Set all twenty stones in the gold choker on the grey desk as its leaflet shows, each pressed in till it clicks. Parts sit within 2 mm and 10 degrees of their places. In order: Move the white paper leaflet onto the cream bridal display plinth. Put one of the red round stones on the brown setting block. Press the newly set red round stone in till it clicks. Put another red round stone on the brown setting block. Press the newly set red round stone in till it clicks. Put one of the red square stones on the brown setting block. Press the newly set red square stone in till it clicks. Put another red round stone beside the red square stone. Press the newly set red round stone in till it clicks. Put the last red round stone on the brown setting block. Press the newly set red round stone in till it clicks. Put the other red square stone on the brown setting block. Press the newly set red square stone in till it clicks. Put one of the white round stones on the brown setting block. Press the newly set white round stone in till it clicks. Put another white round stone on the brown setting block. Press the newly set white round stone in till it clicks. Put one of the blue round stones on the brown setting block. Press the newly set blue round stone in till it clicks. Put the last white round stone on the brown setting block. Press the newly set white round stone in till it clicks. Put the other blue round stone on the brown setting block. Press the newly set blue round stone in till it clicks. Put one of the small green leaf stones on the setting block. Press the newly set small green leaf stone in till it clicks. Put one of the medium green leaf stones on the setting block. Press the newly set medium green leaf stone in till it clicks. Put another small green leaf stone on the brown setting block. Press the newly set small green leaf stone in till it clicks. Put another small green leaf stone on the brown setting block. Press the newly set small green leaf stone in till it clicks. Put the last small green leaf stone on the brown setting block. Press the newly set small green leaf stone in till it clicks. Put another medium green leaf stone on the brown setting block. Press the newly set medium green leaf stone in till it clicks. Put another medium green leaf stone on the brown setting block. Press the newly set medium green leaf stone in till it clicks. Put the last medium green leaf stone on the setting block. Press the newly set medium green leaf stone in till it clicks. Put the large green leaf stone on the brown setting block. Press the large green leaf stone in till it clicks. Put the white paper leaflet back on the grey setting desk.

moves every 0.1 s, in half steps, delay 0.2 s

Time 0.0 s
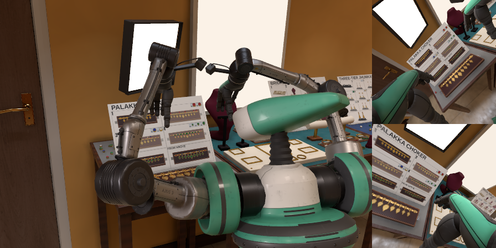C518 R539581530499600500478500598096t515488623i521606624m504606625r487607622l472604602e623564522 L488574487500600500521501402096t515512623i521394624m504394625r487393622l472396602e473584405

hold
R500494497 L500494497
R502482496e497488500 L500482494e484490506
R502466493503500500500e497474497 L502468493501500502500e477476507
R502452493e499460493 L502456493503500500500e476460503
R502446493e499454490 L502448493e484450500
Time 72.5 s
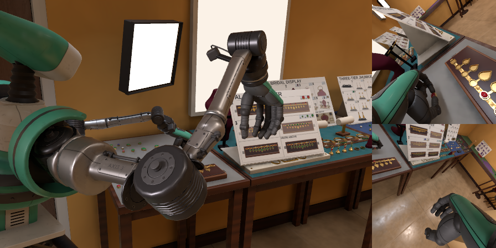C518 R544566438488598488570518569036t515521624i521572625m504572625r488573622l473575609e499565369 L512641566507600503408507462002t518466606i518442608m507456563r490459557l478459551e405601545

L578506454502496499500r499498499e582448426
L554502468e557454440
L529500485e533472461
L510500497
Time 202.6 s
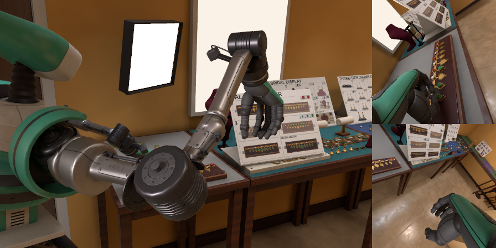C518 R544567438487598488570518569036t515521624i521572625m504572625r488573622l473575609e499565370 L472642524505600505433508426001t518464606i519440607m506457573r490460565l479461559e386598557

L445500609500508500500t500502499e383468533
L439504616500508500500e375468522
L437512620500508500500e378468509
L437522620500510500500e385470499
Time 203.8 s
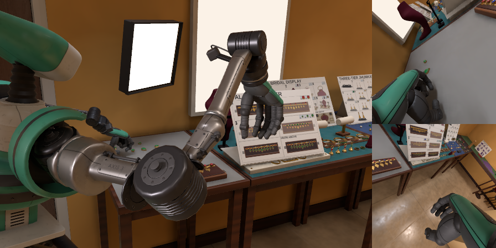C518 R544566438487598488570518569036t515521624i521572625m504572625r488573622l473575609e499565369 L435648591505600505420507440013t518473606i517433607m506457575r490460566l479461559e332582558

L461508574502506499500
L476506547502504499500
L489502521
hold
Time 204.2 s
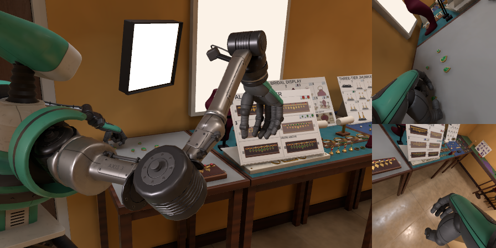C518 R544566438488598488570518569036t515521624i521572625m504572625r488573622l473575609e499565369 L425649609507600504418508444013t518473606i517433607m506457575r490460566l479461559e328581556

hold
hold
L500508500500500503500
L500516500e508498504
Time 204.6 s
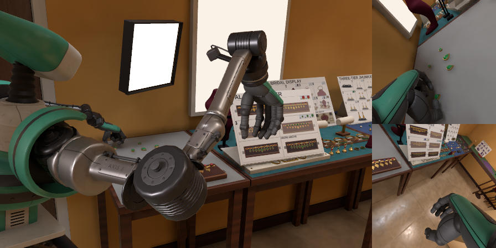C518 R544567438487598488570518569036t515521624i521572625m504572625r488573622l473575609e499565369 L424649611507600505418508444013t518473606i517433607m506457575r490460566l479461559e328581556

L502518499
L500512500
L499508498
hold
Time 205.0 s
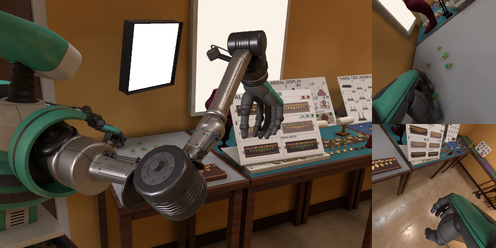C518 R544566438488598488570518569036t515521624i521572625m504572625r488573622l473575609e499565369 L424652611506600505417507444013t518473606i517433607m506457575r490460566l479461559e330581557

L500500500
hold
Lt500498500i500502500
Lt500495500i501505500
hold
Li501505500
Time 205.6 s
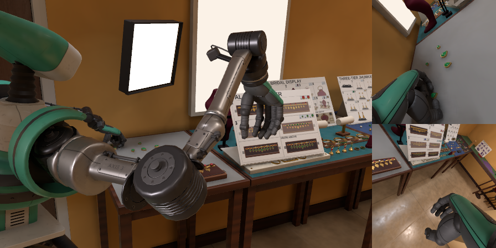C518 R544567438487598488570518569036t515521624i521572625m504572625r488573622l473575609e499565369 L424653611505600505417507444010t518471606i518435608m506457575r490460566l479461559e330581557

Li500505500
Lt500499500i500505500
Lt500498500i500505500
Lt500497500i501505500
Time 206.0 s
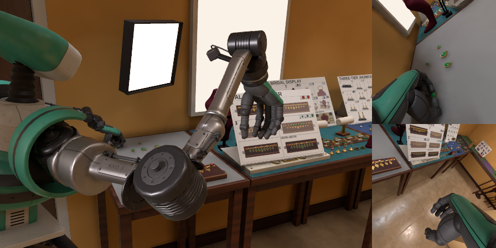C518 R544567438487598488570518569036t515521624i521572625m504572625r488573622l473575609e499565369 L424653611505600505417507444004t518468606i518440608m506457574r490460566l479461559e330581557

Lt500500499i500501500
Lt500498499i500503498m500500498r500500499l500500499
L500498500t501496498i501504497m500500497r500500497l501500497
L500488500m500500497
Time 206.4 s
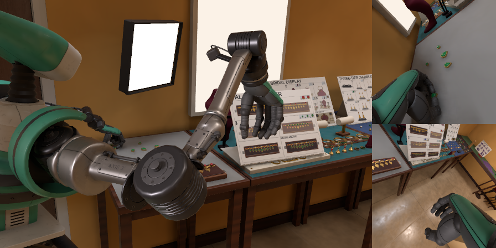C518 R544567438487598488570518569036t515521624i521572625m504572625r488573622l473575609e499565369 L424653611505600505417507444003t517467606i518443609m506457574r490460566l479461559e330581557

L502476499t500496498m500500497r500500497
L511470491500502500500t499498499i500503499m500500497r500500497l500500498
L525474480t500498499m500500497l500500498
L552484462500504500500m500500497r500499498l500499498
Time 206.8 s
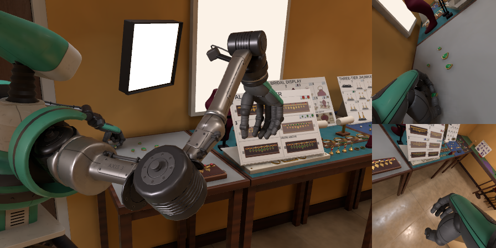C518 R544566438487598488570518569036t515521624i521572625m504572625r488573622l473575609e499565369 L425649611505600505417507444002t518467606i519442608m506457570r490460562l479461556e329580557

L574496445500506500500
L590500433500506500500
L596500428500506500500
L599498425500508500500e569514517
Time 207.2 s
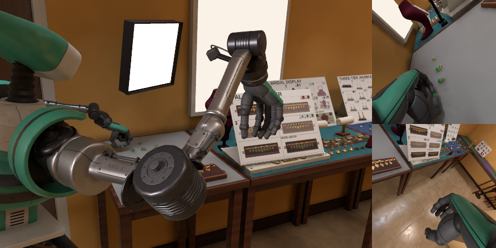C518 R544566438488598488570518569036t515521624i521572625m504572625r488573622l473575609e499565369 L436647602506600504416507447002t518467606i518443609m506457567r490459560l479460554e333582558

L601500424500508500500e578512515
L601498424502508499500
L599496425500506500500
L599488425500506500500
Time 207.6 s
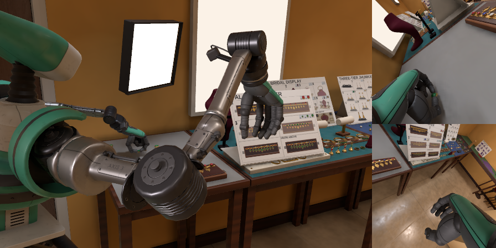C518 R544567438488598488570518569036t515521624i521572625m504572625r488573622l473575609e499565369 L457647588506600504413507451002t518467606i518443609m506457567r490459560l479460554e347585562

L599482425500506500500
L599476425502508499500e594504490
L599476425502508499500e596498483
L599480425502508499500e598498477
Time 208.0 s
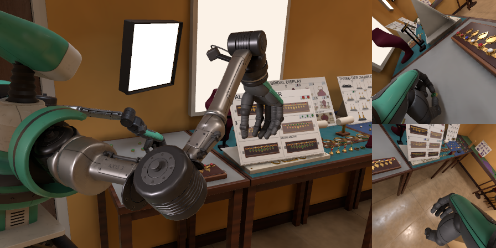C518 R544567438488598488570518569036t515521624i521572625m504572625r488573622l473575609e499565369 L481644571506600504410507456002t518467606i518443609m506457567r490459560l479460554e371589563

L599486425499506498500e599502468
L599494425499506498500t500497499i501504498e599504458
L599498425502508499500m500499500r500499499e597504449
L591502429502508499500t500496498i501505497m500499499l500499499e591502444
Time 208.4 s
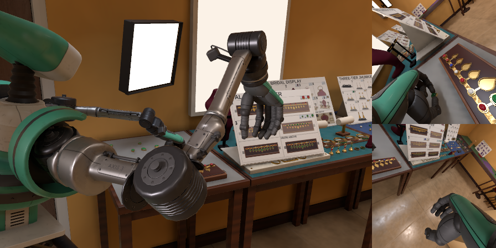C518 R544567438488598488570518569036t515521624i521572625m504572625r488573622l473575609e499565369 L500641558506600503409507460002t518467606i518443609m506457567r490459560l479460554e386589559

L582506436m500499498r500499498l500499498e580502443
L561504455500504497500m500500497r499499498
L538506470m500500497r499499498l500499498
L517502489r500499498
